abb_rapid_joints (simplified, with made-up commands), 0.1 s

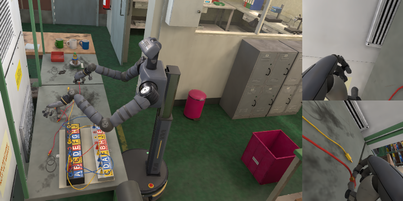R joints 26 36 -13 95 23 -74 -5, 606 -388 41, 7 -34 -94, 98 19 0, 3, tips 20 34 107, 19 57 108, 7 45 61, -10 44 55, -22 42 50. L joints 52 19 -42 83 -6 -88 17, 694 242 135, 15 60 -79, -99 5 -15, 21, tips 16 -21 106, 17 -72 107, 6 -43 74, -10 -40 66, -21 -39 59. Torso joints 720. Base. Camera 300 1572 1237, -15 -82 -55, -99 9 14
T_ROB_R: MoveAbsJ [25.7,36.1,-12.9,94.8,22.7,-74.1,-4.6], v10, fine, tool0;
T_ROB_R: g_MoveTo 2.6;
T_ROB_R: Set_thumb [19.6,33.6,106.7];
T_ROB_R: Set_index [19.2,57.0,107.7];
T_ROB_R: Set_middle [6.8,45.3,61.3];
T_ROB_R: Set_ring [-10.1,43.6,54.8];
T_ROB_R: Set_little [-22.2,42.5,50.0];
T_ROB_L: MoveAbsJ [51.6,19.1,-42.5,83.4,-6.5,-87.5,17.3], v10, fine, tool0;
T_ROB_L: g_MoveTo 21.3;
T_ROB_L: Set_thumb [16.4,-21.3,106.1];
T_ROB_L: Set_index [16.7,-72.1,107.1];
T_ROB_L: Set_middle [6.0,-43.3,74.1];
T_ROB_L: Set_ring [-9.9,-40.4,65.7];
T_ROB_L: Set_little [-21.2,-39.1,59.4];
Set_torso [720.1];
Set_base [0.0,0.0,0.0];

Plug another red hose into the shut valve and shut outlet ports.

T_ROB_R: MoveAbsJ [25.7,36.1,-12.8,94.9,22.8,-74.2,-4.6], v10, fine, tool0;
T_ROB_R: g_MoveTo 0.0;
T_ROB_R: Set_thumb [19.1,44.6,100.1];
T_ROB_R: Set_index [20.7,46.8,101.6];
T_ROB_R: Set_middle [6.8,45.3,62.3];
T_ROB_R: Set_ring [-10.4,43.6,55.6];
T_ROB_R: Set_little [-22.2,42.4,49.9];
T_ROB_L: MoveAbsJ [53.6,13.0,-46.7,74.4,-7.8,-83.9,15.0], v400, fine, tool0;
T_ROB_L: g_MoveTo 22.4;
T_ROB_L: Set_thumb [16.4,-20.5,106.5];
T_ROB_L: Set_index [16.8,-72.8,107.8];
T_ROB_L: Set_middle [6.0,-43.6,75.0];
T_ROB_L: Set_ring [-10.0,-39.9,66.1];
T_ROB_L: Set_little [-21.2,-39.2,59.8];
